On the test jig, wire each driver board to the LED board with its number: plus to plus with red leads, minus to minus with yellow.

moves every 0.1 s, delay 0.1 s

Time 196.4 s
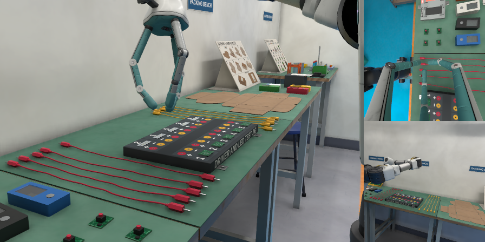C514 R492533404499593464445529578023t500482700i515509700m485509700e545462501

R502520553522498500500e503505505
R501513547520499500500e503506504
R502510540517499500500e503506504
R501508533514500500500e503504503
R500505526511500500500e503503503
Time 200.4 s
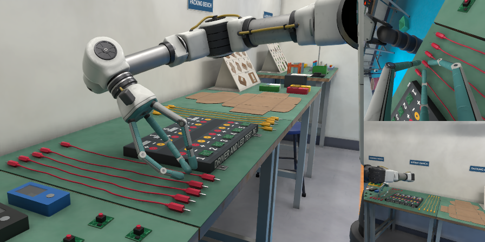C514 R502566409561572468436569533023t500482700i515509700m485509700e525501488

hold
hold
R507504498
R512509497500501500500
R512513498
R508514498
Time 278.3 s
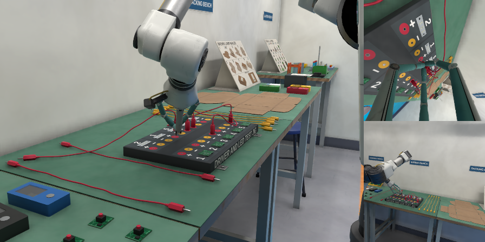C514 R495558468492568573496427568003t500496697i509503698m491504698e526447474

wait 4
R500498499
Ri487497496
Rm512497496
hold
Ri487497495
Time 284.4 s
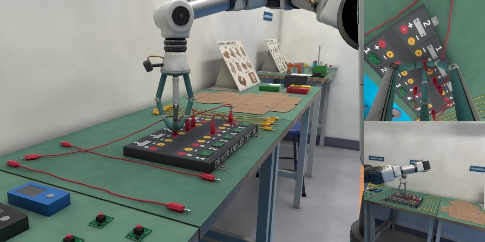C514 R495561474500600501494499600006t500493698i509506699m492506699e571466514

R502510498t500532484i458475474m540475475
R502512498t500535482i454473470m544473471
R502512499i455473471
R502512499
hold
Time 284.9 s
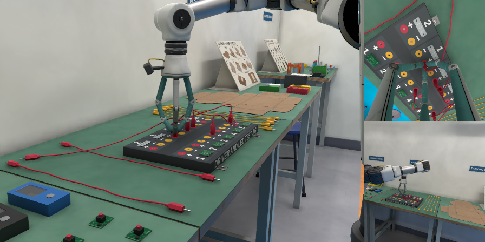C514 R495563474499600501494499600005t500493697i509506699m492506698e570467515

R502511499
hold
hold
R501506500t500530486i460476477m538476478e501501500
R501501500t500526488i464479480m534479481e502500501
R500498501t500524490i467480483m531480484e503499501
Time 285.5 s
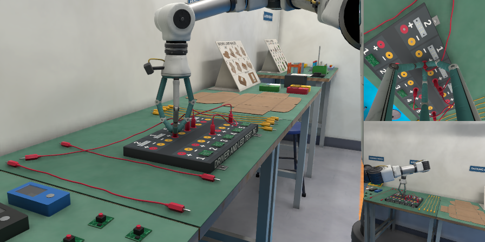C514 R495563474499600501494499600006t500493698i509505699m492506698e570466514

R500495500t500523491i469482484m529482485e503499501
R500495500t500522491i471483485m527483486
Rt500519493i475486489m523486489
Rt500515495i481489492m518489492
Ri480489491
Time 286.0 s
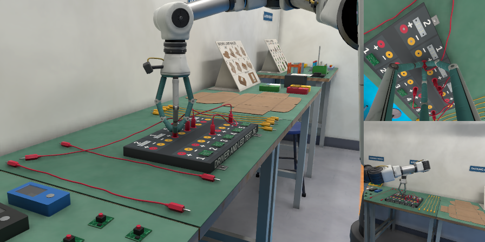C514 R495562474500600500494500600007t500491699i509505699m491505699e570466514

Rt500515495i481490492m517490492
Rt500514495
R500498499t500509497i487493495m512493495
R500499499t500499499i498499498m501499498
R500498499t500492500i506504500m494503500
R501495499t500492500i507505500m493504500
R501486498t500493501i507505501m494504501
R500475498499501500500t500498500i503502500m498502500
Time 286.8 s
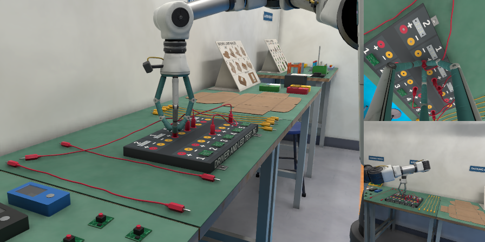C514 R495561474500600501494499600021t500483699i514508699m485508699e571465514

R493463496498505502500
R485458494497509505500i499500500e506488498
R472466490495514508500e498490496
R462479487493517509500
R455493485492519510500
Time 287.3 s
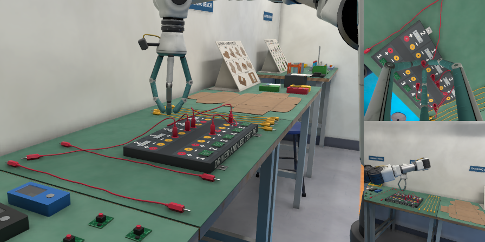C514 R487547472493600496507504600024t500482699i516509700m484509699e571461513

R453503485491519510500
R453507484491519510500
R453508484490519510500
R452508485489518510500e480512497
R452508485488518510500
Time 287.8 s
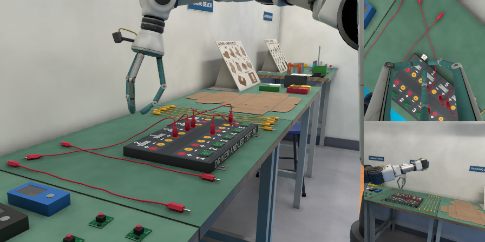C514 R465548465476596487534521592024t500482699i515509700m484509699e561465511

R453508485488518509500
R453509484487518509500
R453509484487518508500
R453509484486517508500
R453509485486517507500
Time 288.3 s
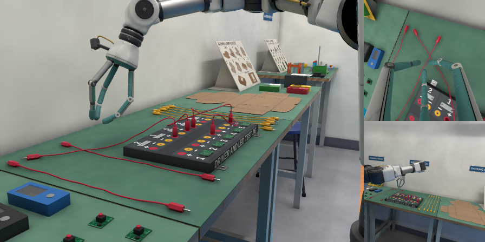C514 R439553458458588477555545571024t500482699i515509700m484509699e551472508

R453509484485516507500
R454512484484516507500e478525490
R455514485484515507500
R460519486485514506500
R466523487487511505500
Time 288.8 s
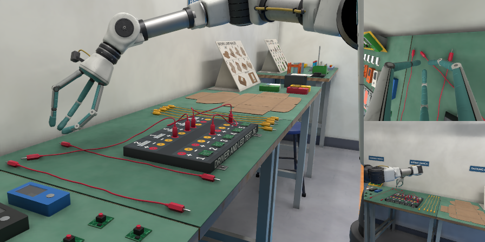C514 R419557452445578470563563546024t500482699i515509700m484509699e541482503

R478524491492507504500
R488519494496504502500
R496510496
hold
hold
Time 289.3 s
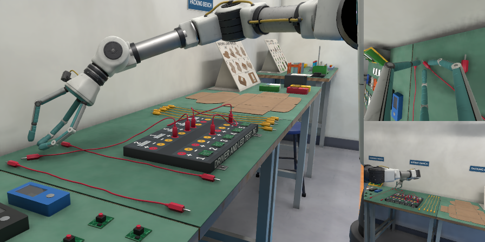C514 R411566449439572467564569534024t500482699i515509700m484509699e537490501

hold
R501499499
R500500498
R499504494500502501500
R497510490500504501500
R497513490500504501500
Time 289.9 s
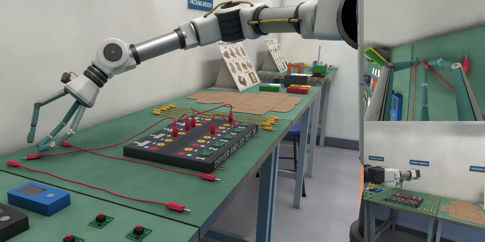C514 R410567448438572468564570533024t500482699i515509700m484509699e536490500

R498513494501503500500
R500510497
R501507498t500502500i498498500m501499500
R501505498t500504500i496497500m503498500
R501505498i496498500m503499501
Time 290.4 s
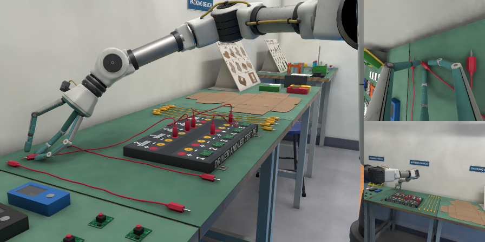C514 R410571446437572471565570531021t500483699i514507699m485508699e534491498

Rt500504500i496499500m503500501
R501503499t500504500i500502500m499503501
Rt500504501
R501501499t500504501
R501496499t500501499i497501500m503501500
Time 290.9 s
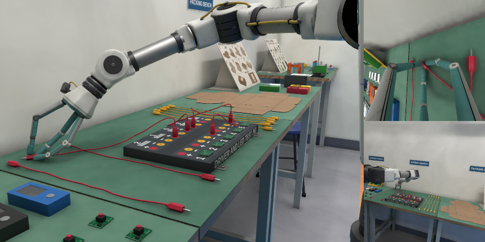C514 R409572446437572471565570531012t500489700i512504699m487504698e534491498

R501490499t500505497i491497498m509498498
R501483499i490496497m510496497
R501477498t500506498i490496497m510496497
R501479498i489496496m510496496
R501484498t500505499i488496496m512496496
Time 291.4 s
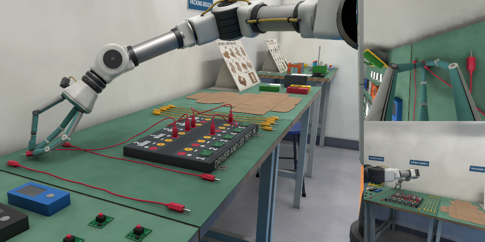C514 R410567446437572471565570531004t500495697i509503698m490503698e535487499

R501491499t500505499i487495496m512495496
Rt500505498i487495495
hold
hold
hold
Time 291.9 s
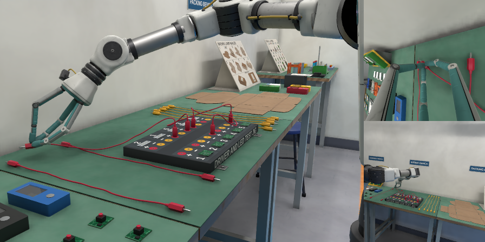C514 R410564446437572471565569531002t500497697i509502698m491503698e535486499

R503486499501500497500
R507473501503500493500
R512459502506500488500
R519455505508500483500e494456487
R526457509509500480500
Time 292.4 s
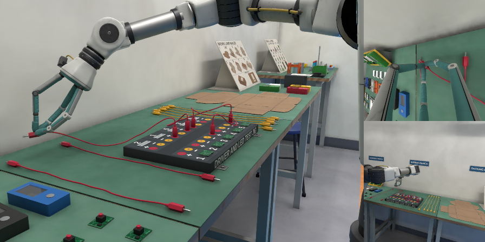C514 R415551448449583476575556535002t500497697i508502698m491503698e534475497

R534464512510500480500
R540475514510500480500m513496495
R544483516510500479500
R545491517509500479500
R545495517509500479500
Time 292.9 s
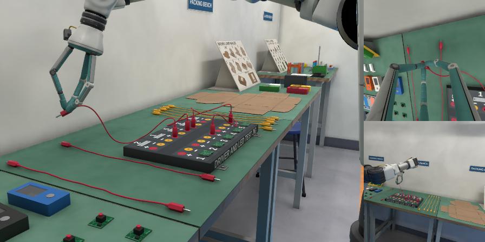C514 R433543455475596487587528541002t500497697i509502698m491503698e536460493

R546498517510500479500
R546498517510500479500
R546499516510500479500
R547499513510501480500
R548500506510500480500
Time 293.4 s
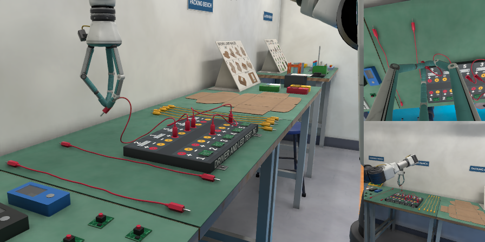C514 R456543464506600501591494542002t500497697i509502698m491503698e536454490

R548499497510500480500e493500493
R546499486510500479500e486502487
R542500475510500479500e482501481
R537501465510500479500
R533501458510500479500
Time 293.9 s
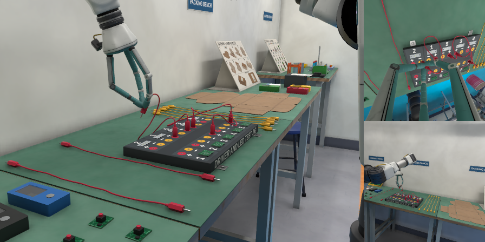C514 R478543458536592516583460538002t500497697i509502698m491503698e530453483

R530504455510501480500
R528507455509501480500
R526516458509500480500
R522524464508500482500
R515530475506500487500e476530473
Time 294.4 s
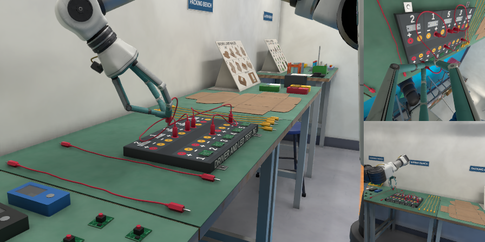C514 R492547440562573528567432530002t500497697i509502698m491503698e515460467

R509531486504500492500e483526481
R504526495
R502519498
hold
R501503499
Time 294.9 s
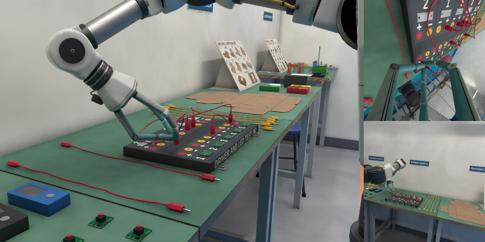C514 R494558437568567530561426528002t500497697i509502698m491503698e511468462

R500500499
hold
hold
R504499501
R508500502502500501500
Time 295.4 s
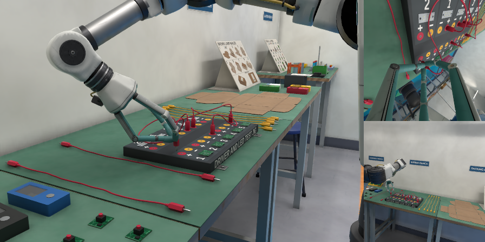C514 R494558437567568530561426528002t500497697i509502698m491503698e511468462

R509501503
R508502502502500501500
R505502501
R503503500
R501503499
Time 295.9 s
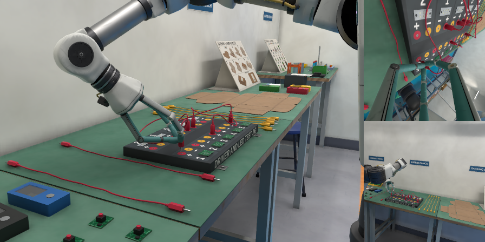C514 R497559439567568531562426526002t500497697i509502698m491503698e512467464

R501504499
R500505499
R501505499
hold
hold
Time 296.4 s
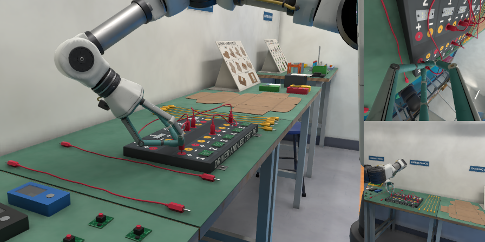C514 R497561439567568531562426526002t500497696i509502698m491503698e511469464

hold
R500502499t500505498i486494494m514495494
R500504499t500506498i485494494m515494494
R500505499i484493494m516494494
R500504499i484493493m516493494
R500503499
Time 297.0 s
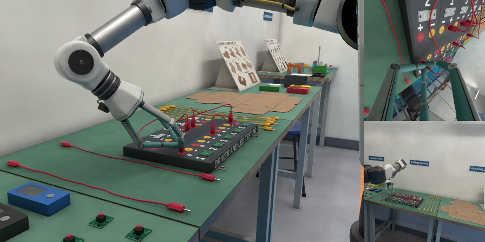C514 R497562439567567531562426526001t500498696i509503699m491504698e511470464

hold
Rt500504499m516491493
Rt500503499
hold
R501501499i488494495m512493495
R501500499t500501500i496498499m504498499
R502498499t500499500i501500500m499500500
R502497500i501501500m499501500
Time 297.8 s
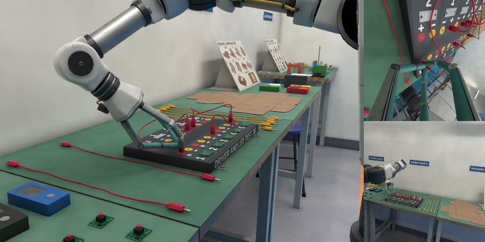C514 R497563439567567531562426526002t500498696i509504699m491504698e511470464

R503496500500500501500t500498500i502501500m498501500
R504495500498500506500t500497500i502502500m498502500
R505495501495500512500t500496500i504502500m496503500
R506494502492500517500i503502500m498502500
R507495502490501520500i501501500m499500500
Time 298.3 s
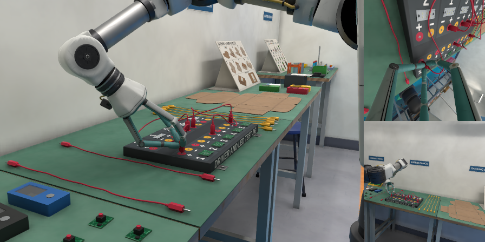C514 R498562439560574529569433529011t500494696i513506699m487507698e516464471

R507495502489501521500t500495501i500501500m500500501
R507495502489500521500e538480541
R507495502489500521500t500496501e540481538
R508496502490500521500t500497502e542486538
R508497502490500521500t500496502i501501501m500501500e544493539
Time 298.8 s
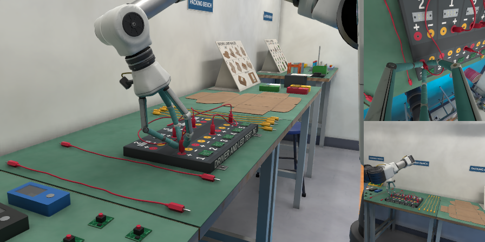C514 R499562440532593515586464537015t500489697i513507699m486507699e533454488

R508497502490500521500t500498502i499500501m503499500e546497538
R507497502490500520500t500503501i496499501m504498500e546499535
R507498501491500517500t500505500i495498500m504498500
R504498500494500511500t500506500i495497500m504498500
Rt500501500i495497500m501500500
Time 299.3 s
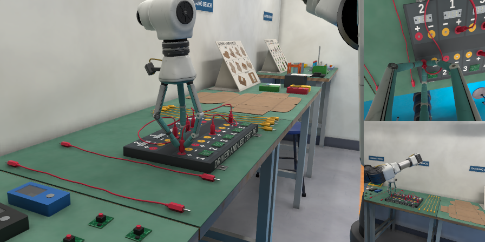C514 R500561440502600501592498540011t500489700i510506700m490506700e552453502

Rt500502499i498499499m502499499
Rt500516493i481489491m519489491
Rt500527488i469482482m532481483
R499499498t500527488i467481481m533480482
R499500499m533480482
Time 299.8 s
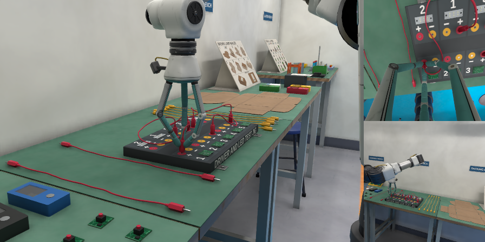C514 R500561440500600500592500540006t500491699i508505699m491505699e552454502

R500502499i466480481m534480481
R500505499t500526488i466479480m535479480
R500507499t500528487i463478478m537478478
R500510500t500531485i459475475m541475475
R500511500t500534483i456473471m544473471
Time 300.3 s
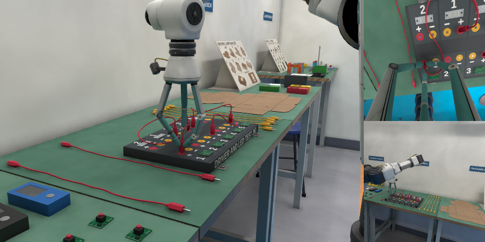C514 R499563440500600500592500540006t500492698i508505699m492506699e552454502

R500512500
R500511500m543473472
hold
hold
R501505500t500532485i459476475m541476476
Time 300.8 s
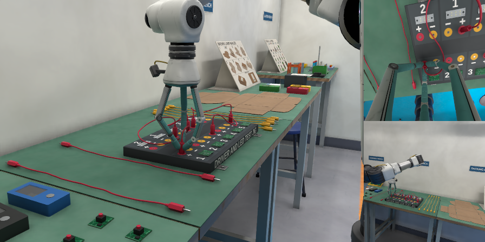C514 R499563440500600500592500540005t500493697i508505698m492506698e551455502

R501500499t500528488i464478480m536478480
R501497499t500525489i468480482m533480482
R502495499t500523490i470482484m530482484
R502495499t500522491i472483485m528483486
Rt500521492i473484487m527484487
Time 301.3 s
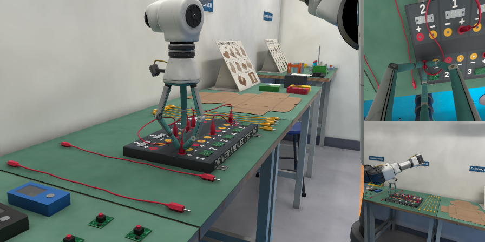C514 R499563440500600500592500540006t500491698i508505699m492505699e552455502

Rt500520492i474485487m526485487
Ri475486488m525485488
Rt500520492m525486488
Rt500515494i481489491m519489491
R500497498t500505498i494496497m507496497
R500498498t500499500i501500500m499500500
Rt500499500i501500500m499500500
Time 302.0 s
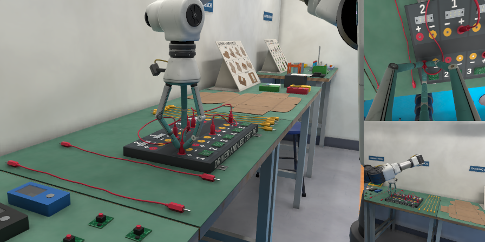C514 R499563440500600500592500540008t500490699i509506699m491506699e552455502

R501495499t500498500i501501500m499501500
R501486499t500498500i501501500m498501500
R499475499500501501500t500495500i505503500m496502500
R491462497502504503500m496502500e510481497
R481456495503508506500t500496501e506476491
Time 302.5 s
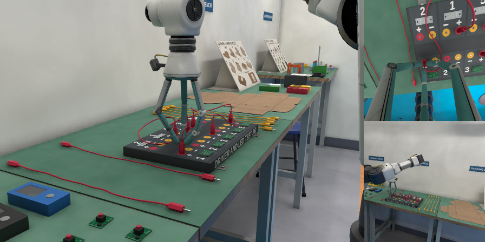C514 R499557440499600500592501539018t500486699i513508700m487508699e555451502

R465465493504512509500e493476482
R451480491505515512500
R442496491505517514500t500499500
R439505490504517515500
R440509490503517515500
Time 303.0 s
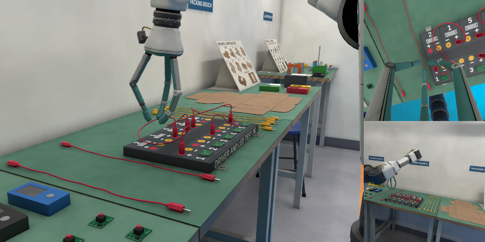C514 R479546438484598508597514520023t500482700i515509700m485509699e545443491

R440510490503516516500e467499469
R440510490502516517500e467501467
R440509491502516517500e468503467
R440509491501516517500e469507468
R440510491500516518500e468510465
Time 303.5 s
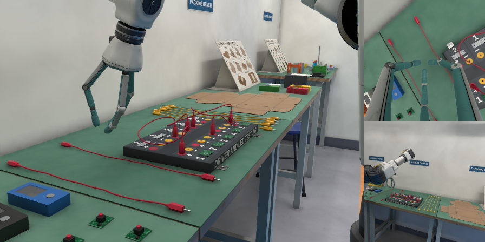C514 R450551435465592519593537496023t500482700i515509700m485509699e530444476

R440511490499515518500
R440511491499514519500
R441513491499514519500
R442516492498513518500
R451520494498511516500e474536478
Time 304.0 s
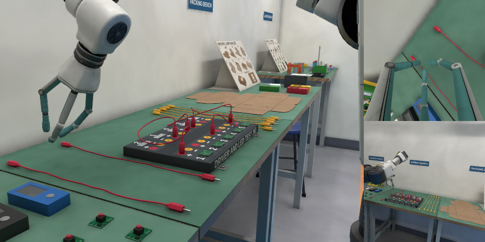C514 R419556432445579529574562473023t500482700i515509700m485509699e516452461

R462524497498508513500e479539486
R477523500499505508500
R488518501500503505500
R496511500500501502500
hold
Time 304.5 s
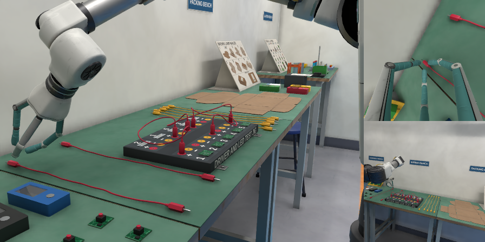C514 R407565433439572532564569467023t500482700i515509700m485509699e510463456

hold
hold
hold
R494504500
R489510501
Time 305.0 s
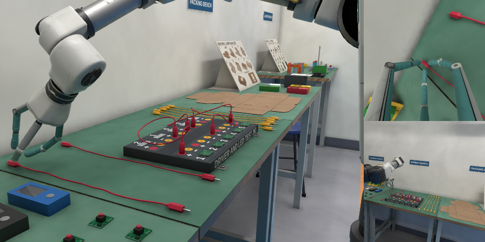C514 R406566433439572532564569466023t500482700i515509700m485509699e509464456

R489514501
R493514500
R497511499
R500507499t500503500i497498500m502499500
R500505499t500505500i496498500m504498500
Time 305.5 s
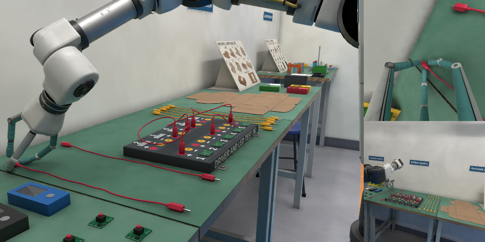C514 R403571433439572532564569466021t500483700i515507699m486508699e508469455

R501505499500501500500t500505500i496499500
Rt500505500i495499500m504499500
Rt500505500i500503501m499503501
Rt500505500
Rt500503499i495500499m505500499
R500497499t500506497i490497497m510497497
R500490499
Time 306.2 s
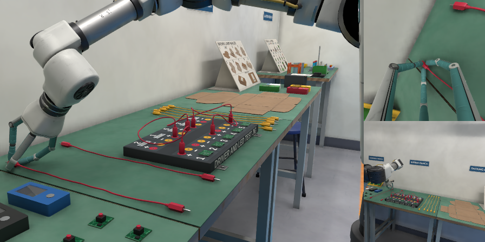C514 R403572433439572533563570466011t500489700i512504699m488504699e507470454

R500482499
R501478499t500503499i492498497
R501480498t500503499i491497497m509497497
R501484499t500504498i490497496m510497496
R501491499i489496496m511496496
